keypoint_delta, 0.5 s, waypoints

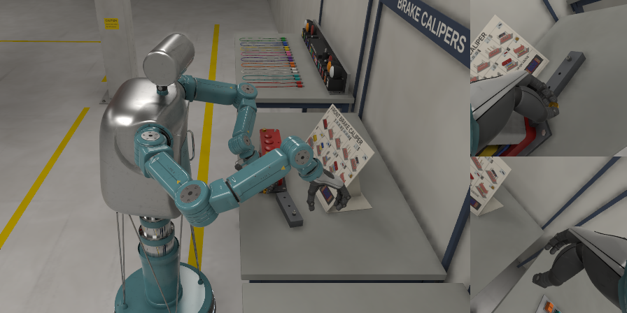R 261 756 956, 0 100 0, 99 0 16, 59, tips 15 10 125, 24 84 125, 6 84 125. L 132 1009 1374, 0 100 0, -100 0 5, 9, tips 15 -32 124, 24 -55 126, 6 -59 125. Base. Camera 1074, 1 53 85, 100 -1 0

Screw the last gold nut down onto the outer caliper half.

R500500500504500501495500499t500501500i500500500m500500500 L517367590508499504489499500t501488497i499506497m500507497 B500500500
